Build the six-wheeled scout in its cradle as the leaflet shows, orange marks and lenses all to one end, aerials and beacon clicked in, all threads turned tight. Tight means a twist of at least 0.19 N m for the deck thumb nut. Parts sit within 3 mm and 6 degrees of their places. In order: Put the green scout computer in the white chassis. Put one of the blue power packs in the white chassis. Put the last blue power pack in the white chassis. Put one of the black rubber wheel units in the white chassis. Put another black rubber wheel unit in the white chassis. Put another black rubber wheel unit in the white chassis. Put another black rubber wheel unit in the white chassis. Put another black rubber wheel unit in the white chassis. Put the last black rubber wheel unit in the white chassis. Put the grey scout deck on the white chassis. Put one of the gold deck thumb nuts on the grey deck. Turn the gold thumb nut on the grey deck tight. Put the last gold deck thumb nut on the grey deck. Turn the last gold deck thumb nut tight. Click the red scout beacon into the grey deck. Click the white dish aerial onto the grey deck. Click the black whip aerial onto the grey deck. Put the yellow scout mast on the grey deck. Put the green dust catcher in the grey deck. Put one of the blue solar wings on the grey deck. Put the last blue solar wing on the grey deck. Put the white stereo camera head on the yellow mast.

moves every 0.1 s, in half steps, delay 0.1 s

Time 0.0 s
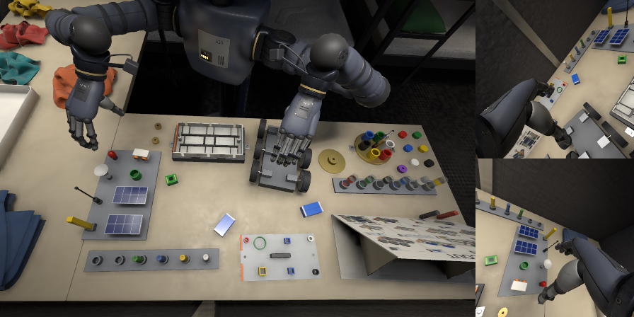C564 R423630334500600500460500408096t515488623i521606624m504606625r487607622l472604602e381612411 L538624325500600500540500592096t515512623i521394624m504394625r487393622l472396602e610622369

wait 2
Re498498501 Le504496505
R500502500e496494501 L500502500e506490508
Re494492502 Le509486511
Re494488502 Le511480514
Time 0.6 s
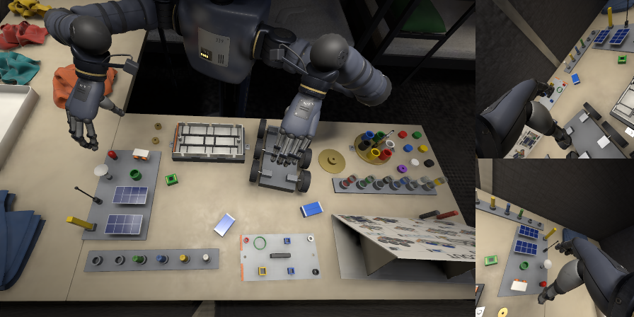C564 R423630334500600500460500408096t515488623i521606624m504606625r487607622l472604602e381612411 L538624325500600500540500592096t515512623i521394624m504394625r487393622l472396602e611621370

Re494486502 Le513478516
Re493484503 Le512472518
Re494484505 Le512470518
Re495484504 Le512470518
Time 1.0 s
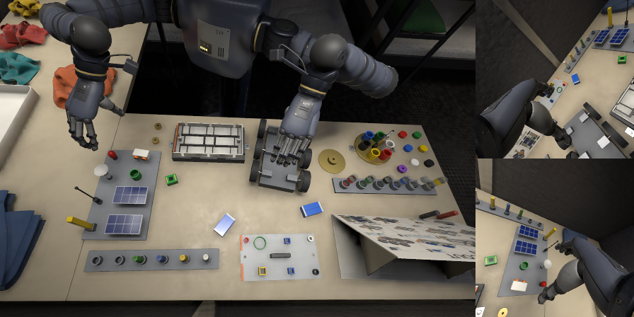C564 R423630334500600500460500408096t515488623i521606624m504606625r487607622l472604602e379608412 L538624325500600500540500592096t515512623i521394624m504394625r487393622l472396602e614614374

Re495484504 Le511472514
Re495484504 Le510472515
Re495484504 Le508472514
Re495486504 Le507474512
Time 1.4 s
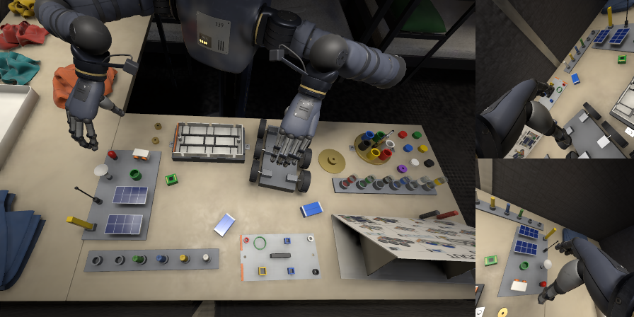C564 R423630334500600500460500408096t515488623i521606624m504606625r487607622l472604602e378604413 L538624325500600500540500592096t515512623i521394624m504394625r487393622l472396602e616608378

Re497486503 Le507474512
Re497486503 L500498500e507472512
R500498500e497484503 Le507470512
Re497484503 Le506472511
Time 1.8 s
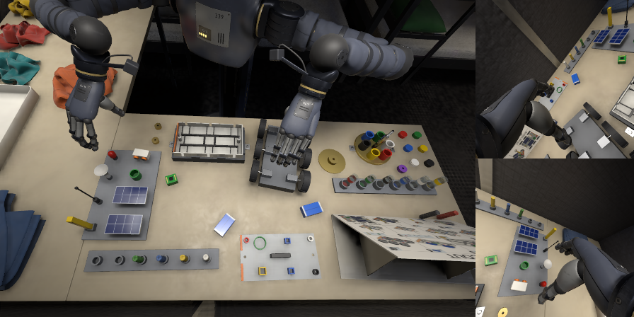C564 R423630334500600500460500408096t515488623i521606624m504606625r487607622l472604602e377601413 L538624324500600500540500592096t515512623i521394624m504394625r487393622l472396602e617602380

Re497488503 Le503482507
hold
hold
L500498500
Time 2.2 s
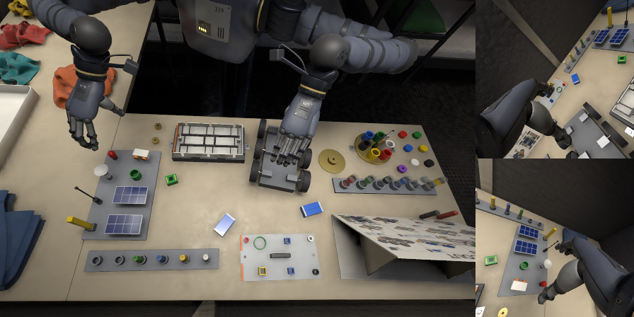C564 R423630334500600500460500408096t515488623i521606624m504606625r487607622l472604602e377599414 L538624325500600500540500592096t515512623i521394624m504394625r487393622l472396602e618600381

hold
hold
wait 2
Ri501500500m501500500r500484501l500495502
Ri502500500r500456492l502471507
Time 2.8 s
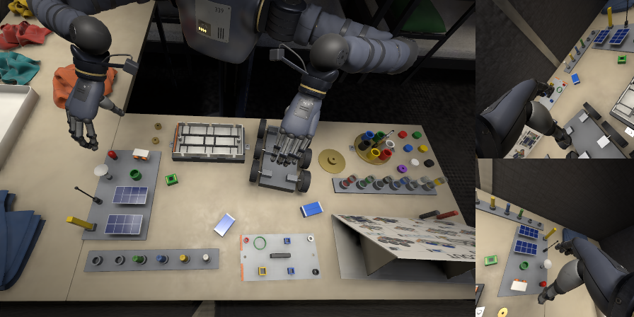C564 R423630334500600500460500408096t515488623i521606624m504606625r487606622l472604602e377599414 L538624325500600500540500592096t515512623i521394624m504394625r487393622l472396602e618600381

Rm502500500r502438465l506442491
Ri502500500r503452448l507442463
Rr502478457l505467455
Rl501493467
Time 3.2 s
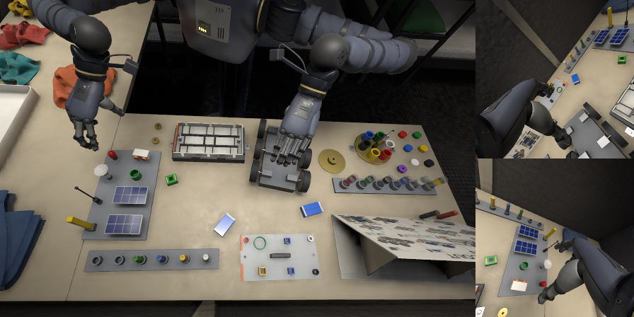C564 R423630334500600500460500408096t515488623i524605624m506606625r490540580l479540582e377599414 L538624325500600500540500592096t515512623i521394624m504394625r487393622l472396602e618600381

Rr500500495l500500489
Rt500502501i500496501m500498500r500501496l500500495
R504504499500496500500t500510501i500486501m500489500
R510512497500492500500t500511501i500486501m500488500
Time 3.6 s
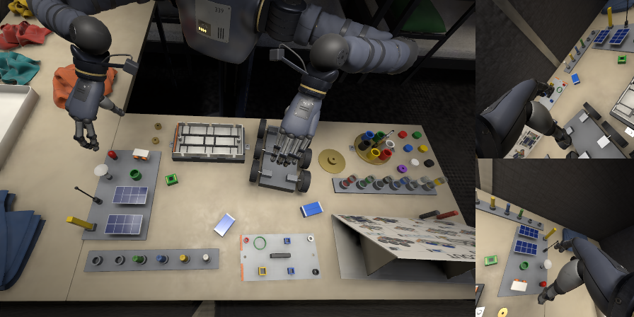C564 R423630334500600500460500408096t515489623i524603625m506605625r490540568l478539561e377599413 L538624325500600500540500592096t515512623i521394624m504394625r487393622l472396602e618600381

R518520493500488500500t500514501i500489500m500488500
R524526491500486500500t500512500i500490500m500488500
R527534489500482500500t500512500i500489500m500488500
R533538487500478500500t500512500i500489500m500488500
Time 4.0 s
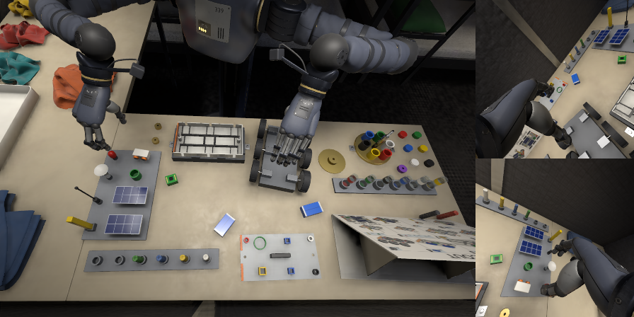C564 R427635332500600500469500405067t515506625i524586626m506588625r490540566l478539560e378603412 L538624325500600500540500592096t515512623i521394624m504394625r487393622l472396602e618600381

R537542486500474500500t500506500i500499500
R537544486500474500500t500510499i499496499m500495499r500500499l501500499
R537546486500474500500t500499500i500498500m500498500r501500500l501500500
R537546483499474498500t500503500i500495500m500496500r501500500
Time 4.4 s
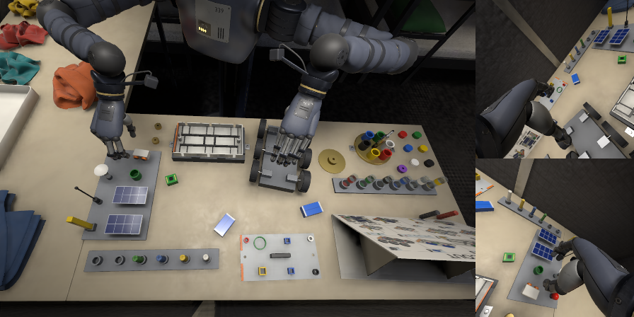C564 R435644329500600501488501401047t515517624i523579625m506579625r490540566l479539559e381608409 L538624325500600500540500592096t515512623i521394624m504394625r487393622l472396602e618600381

R537546483499474498500t501513498i500493499m500493499r500500499l500500499
R537546486500474500500t500501500i500498500m500499500r499500500l500501500e514518489
R536546487498474501500t500499500m501500500l500501500
R537544486497474500500t499495501m500502501l500500501
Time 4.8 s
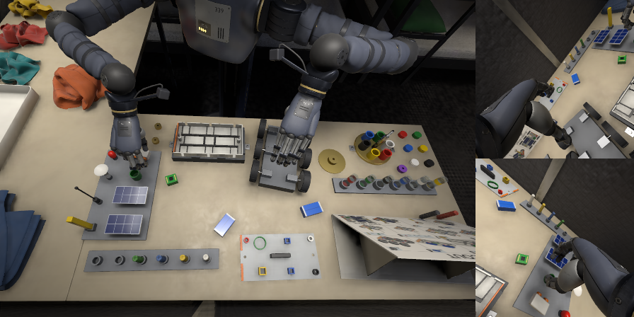C564 R443654325500600501508501400037t516522624i523574625m506574625r490540566l479539559e384613406 L538624325500600500540500592096t515512623i521394624m504394625r487393622l472396602e618599381

R533542487499478498500i500501500
R531538488500480500500
R528538490500482500500
R524534491500484500500
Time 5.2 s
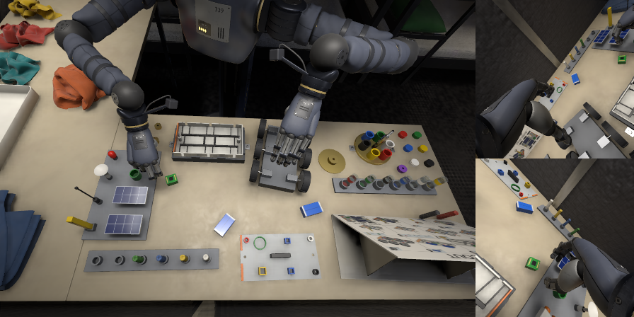C564 R450664322499600500525500403042t515518624i524575625m506576625r490540566l478539560e389618404 L538624325500600500540500592096t515512623i521394624m504394625r487393622l472396602e618599381

R518528493500486500500
R515522493499488498500
R512520496499492498500
R509518498500494500500
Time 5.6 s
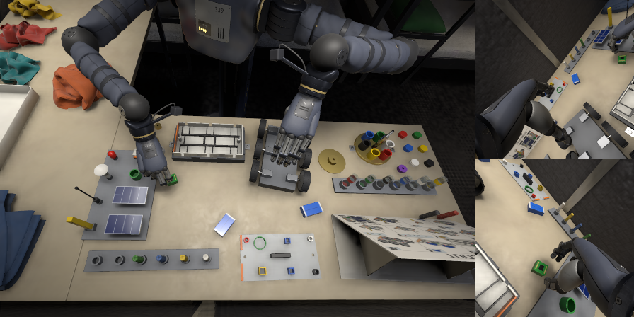C564 R454670321500600500535500406042t515518624i524575625m506576625r490540566l478539560e391621402 L538624325500600500540500592096t515512623i521394624m504394625r487393622l472396602e618599381

R506512498500496500500
R503506497
R502504499
hold
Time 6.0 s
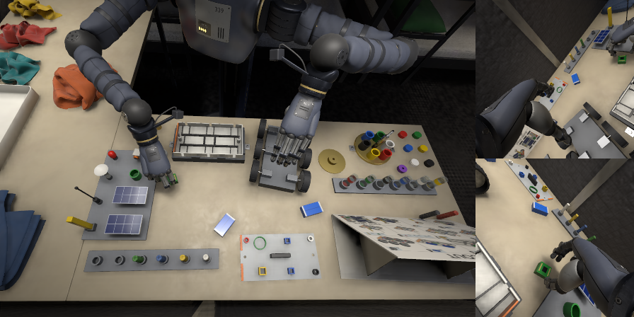C564 R455672320500600500537500407042t515518624i524575625m506576625r490540566l478539560e392622402 L538624325500600500540500592096t515512623i521394624m504394625r487393622l472396602e618599381

hold
hold
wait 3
R501514502
R504528502
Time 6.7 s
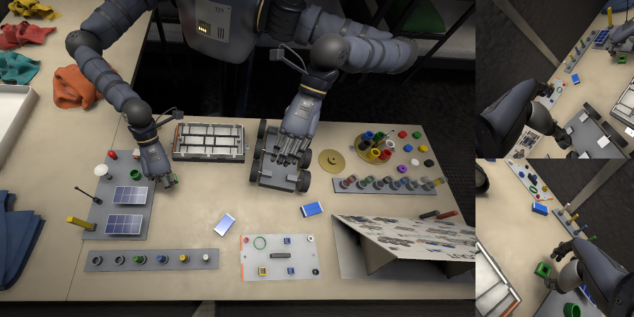C564 R456673320500600500537500407042t515518624i524575625m506576625r490540566l478539560e392623402 L538624325500600500540500592096t515512623i521394624m504394625r487393622l472396602e618599381

R504534502500502500500e506510498
R501532502t500505500i500496500m500496500
R501522502i500495500m500495500
R501514502t500505500i500495500m500495500
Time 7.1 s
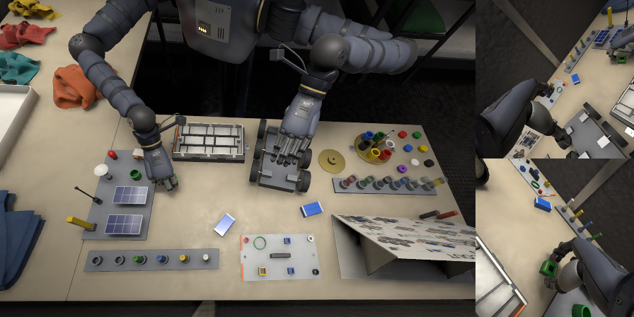C564 R456680320500600500536500407036t515522624i524572625m506573625r490540566l478539560e393625402 L538624325500600500540500592096t515512623i521394624m504394625r487393622l472396602e618600381

R500506500t500505500i500495500m500495500
Rt500504499i500498499m500498499l500500499
Rt500502500i500498500m500498500
Rt500499500i500501500m500495500
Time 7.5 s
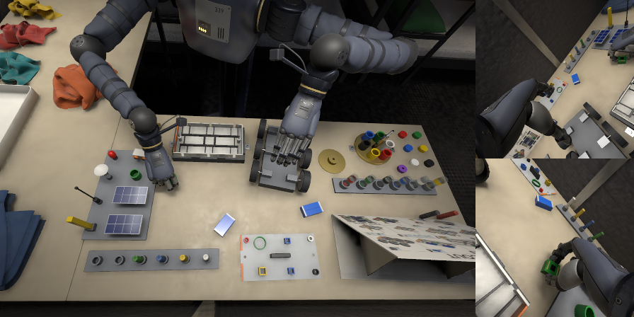C564 R456681320500600500536500407028t515525624i524569625m506569625r490540566l478539559e393626402 L538624325500600500540500592096t515512623i521394624m504394625r487393622l472396602e618600381

Rl501500500
Rt500502500i500499500m500500499
Rt500508499i500497500m500500499r500500499l501500499
Rt501513497i500495499m500498498r500500497l500500497
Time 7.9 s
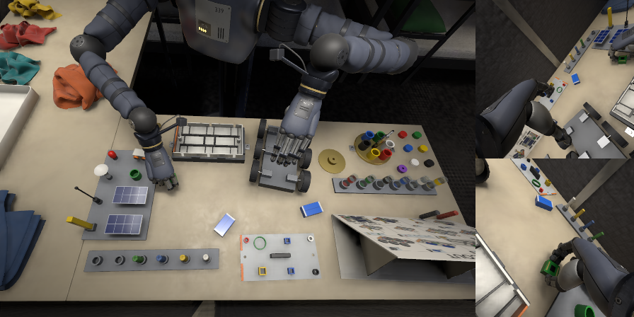C564 R456681320500600500536500407028t515525625i524568625m506568625r490540566l479539559e393626402 L538624325500600500540500592096t515512623i521394624m504394625r487393622l472396602e618600381

Rt501512497i499495499m500495498l501500497
R500498500t501511497i499494498m500493498r500500497
R500494500r500500497l501501498
R500490500l500500498
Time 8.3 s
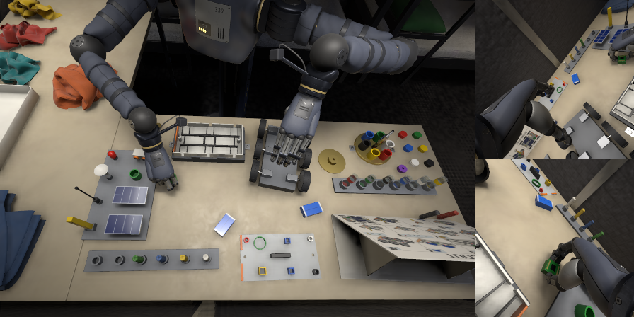C564 R456680320500600500536500407026t515527624i523568625m506567625r490540562l479540556e393625402 L538624325500600500540500592096t515512623i521394624m504394625r487393622l472396602e618600381

R500488500r500500497l500500498
R498488501r500501497l500500498
hold
R500498500r500501497l500501498
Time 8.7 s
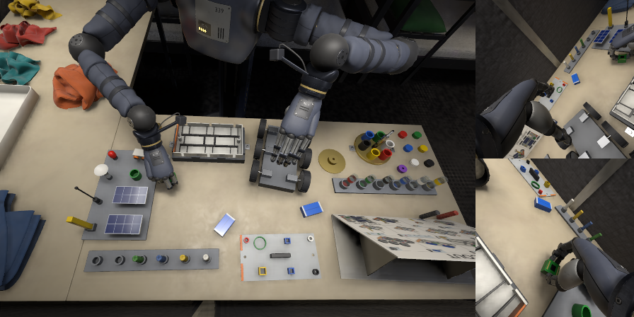C564 R456678320500600500536500407026t515527624i523567625m506567625r490541559l479540553e393625402 L538624325500600500540500592096t515512623i521394624m504394625r487393622l472396602e618600381

hold
hold
R491478515500498500500i500495499r500501499l500501499
R479454532500496500500
R464434554500492500500
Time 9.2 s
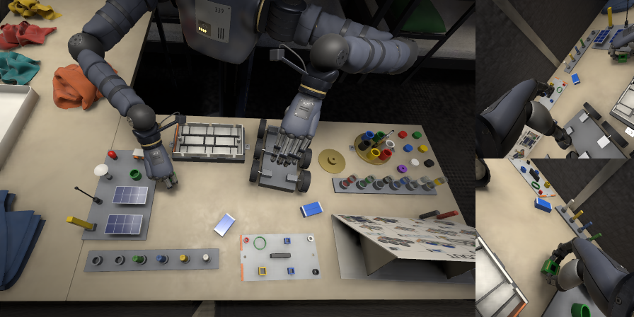C564 R455675322500600500537500407026t515527624i524567625m506567625r490541557l478541551e389622404 L539624324500600500540500592096t515512623i521394624m504394625r487393622l472396602e618600381

R455428575500488500500r500501499
R448426583500488500500
R450430581503488500500e437456566
R457442571503490500500
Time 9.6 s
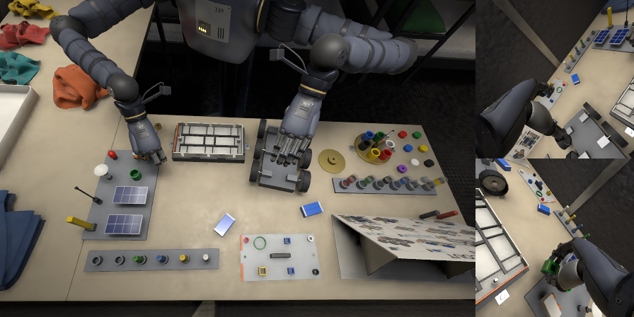C564 R447662336500600499543499410026t515527624i524567625m506567625r490542556l478542551e378617414 L538624325500600500540500592096t515512623i521394624m504394625r487393622l472396602e618600381

R465456556502492499500
R477472539502494499500
R485482523
R493490511501498502500
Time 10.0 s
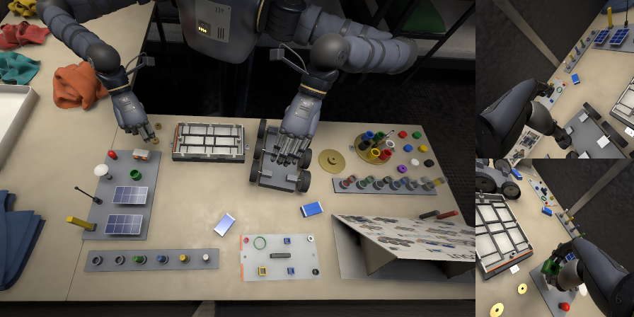C564 R439651349500600499549499413026t515527624i524567625m506567625r490542556l478542551e369611427 L538624325500600500540500592096t515512623i521394624m504394625r487393622l472396602e618600381

hold
R500500500
hold
B500500501
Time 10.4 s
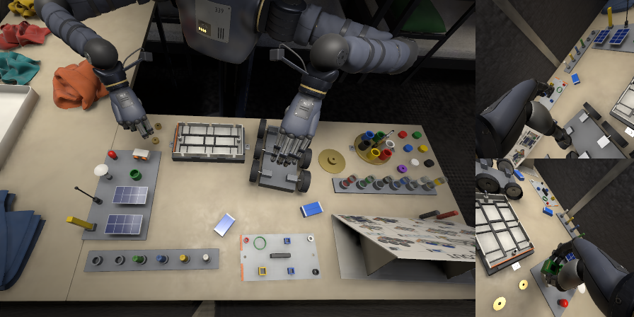C564 R438650350499600500549500413026t515527624i524567625m506567625r490542556l478542551e369610427 L538624325500600500540500592096t515512623i521394624m504394625r487393622l472396602e618600381

B498500509
B495500525
L504500502 B492500543
R507498502 B489499556
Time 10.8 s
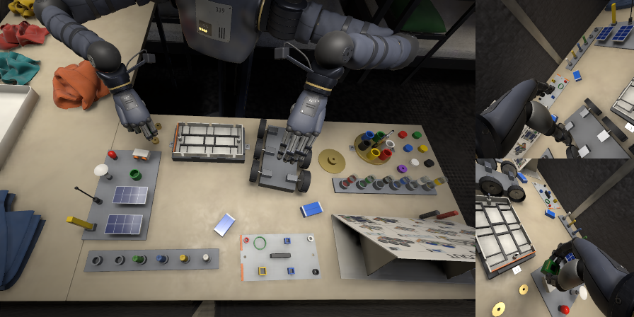C564 R443651348500600500554500416026t515527624i524567625m506567625r490542556l478542551e370610424 L545624328500600500536500593096t515512623i521394624m504394625r487393622l472396602e620600385

B487499564
L503498503 B487499566
R500500500 L500498503 B488499562
B489499554
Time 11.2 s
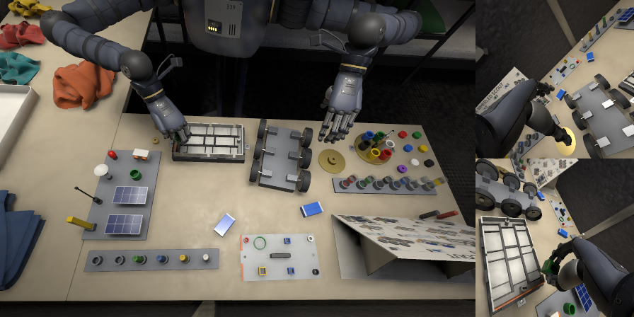C564 R471651344499600500571500429026t515527624i524567625m506567625r490542556l478542551e384610400 L575624347500600500515500599096t515512623i521394624m504394625r487393622l472396602e636600422

B492500541
R497500500 B495500525
L497500497 B498500512
R494500499 L493500495 B500500514
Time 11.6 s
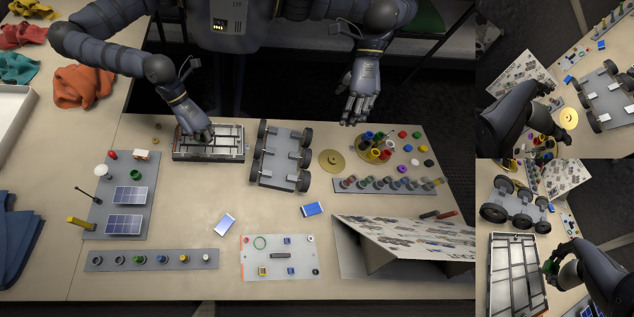C564 R482651345499600500576500435026t515527624i524567625m506567625r490542556l478542551e390610393 L585624356500600500506500600096t515512623i521394624m504394625r487393622l472396602e640600436

R497500500 L496500498 B500500529
B500500547
R507498502 B500500558
B500500561
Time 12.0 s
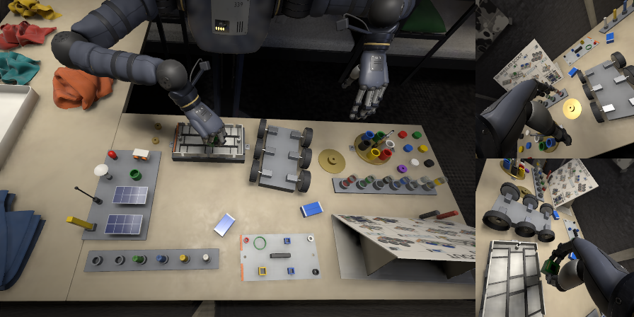C564 R494651343500600500583500444026t515527624i524567625m506567625r490542556l478542551e397610384 L595624365500600500496500600096t515512623i521394624m504394625r487393622l472396602e642600447

L501500502 B500500555
B500500542
B500500524
L496500498
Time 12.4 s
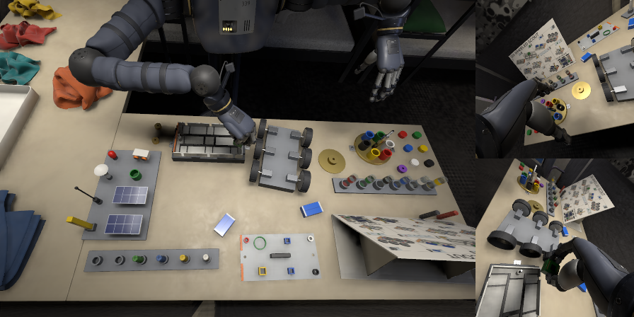C564 R514651343499600499590500457026t515527624i524567625m506567625r490542556l478542551e413610367 L611624381500600500480500598096t515512623i521394624m504394625r487393622l472396602e643600473

R496500498 L497500497
hold
R498500501
hold
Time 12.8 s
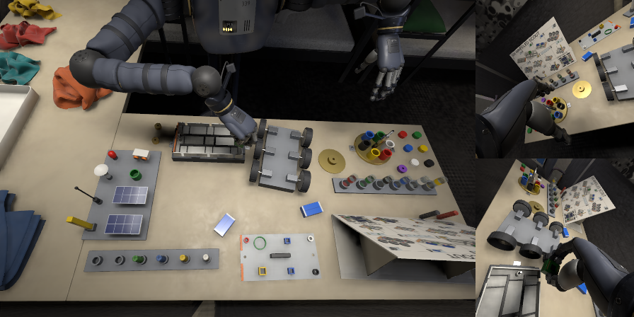C564 R514651343500600500590500457026t515527624i524567625m506567625r490542556l478542551e413610367 L610624380500600500480500598096t515512623i521394624m504394625r487393622l472396602e643600472

hold
hold
hold
R482508509500492500500
R461520518500482500500
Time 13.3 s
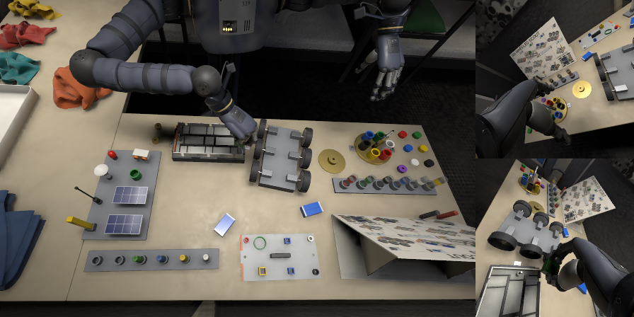C564 R513651344500600499591500458026t515527624i524567625m506567625r490542556l478542551e411611368 L610624380500600500480500598096t515512623i521394624m504394625r487393622l472396602e643600472

R439532529500472500500
R425540537500464500500
R423542539500462500500
R431542535502466499500
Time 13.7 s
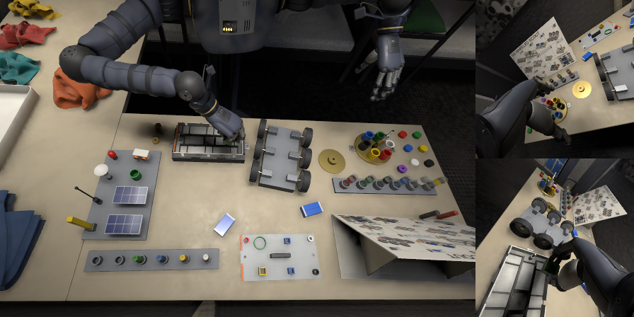C564 R499658351500600499598500479026t515527624i524567625m506567625r490542556l478542551e398614378 L610624380500600500480500598096t515512623i521394624m504394625r487393622l472396602e643600472

R444538527502472499500
R457532519500478500500
R474524513500486500500
R485516507500492500500
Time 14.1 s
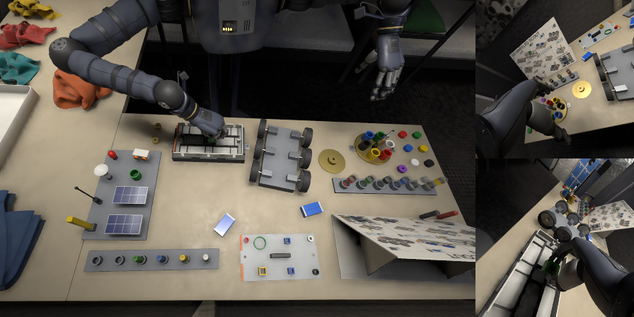C564 R488666356501600499600499498026t515527624i524567625m506567625r490542556l478542551e391616385 L610624380500600500480500598096t515512623i521394624m504394625r487393622l472396602e643600472

R494510502
hold
hold
R500498500
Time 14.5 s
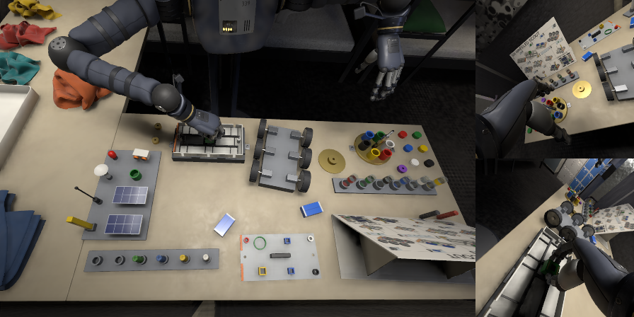C564 R487668357501600499600499501026t515527624i524567625m506567625r490542556l478542551e390616386 L610624380500600500480500598096t515512623i521394624m504394625r487393622l472396602e643600472

hold
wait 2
R498506501
R497512503
R498516501
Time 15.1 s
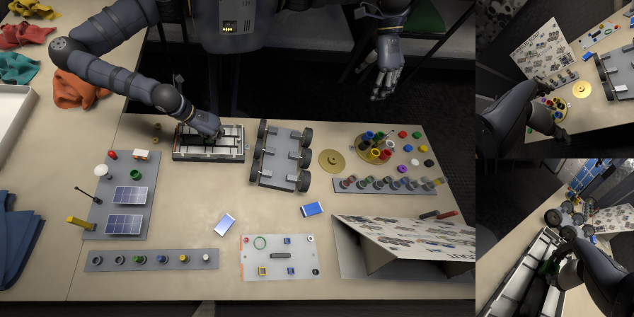C564 R487669357501600499600499501026t515527624i524567625m506567625r490542556l478542551e390616386 L610624380500600500480500598096t515512623i521394624m504394625r487393622l472396602e643600472

R500516500
R500514500
R500510500
R500506500
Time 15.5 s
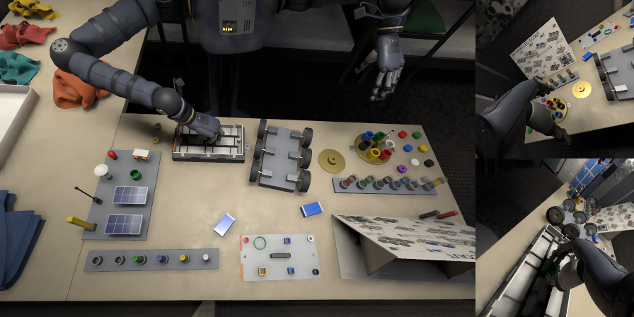C564 R487672357501600499600499501026t515527624i524567625m506567625r490542556l478542551e390617386 L610624380500600500480500598096t515512623i521394624m504394625r487393622l472396602e643600472

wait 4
Rt500506499i499497500m500497499
R500498500t500501500i500499500m500499500
Rt500498500i500501500m500502500
R500496500t500497500i500503500m500503500
R500482500t500497500i500504500m500504500
